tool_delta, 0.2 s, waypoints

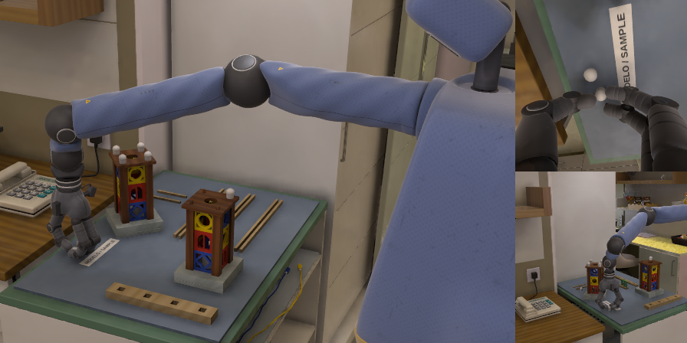R -428 908 1565, -1 100 0, 82 1 -57, 11, tips 0 -18 159, 15 15 161, -15 15 160. Base. Camera 930, 1 39 92, 100 -4 0

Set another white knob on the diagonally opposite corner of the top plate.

R500500500500500500489t500507496i500493497m500495498 B500500500
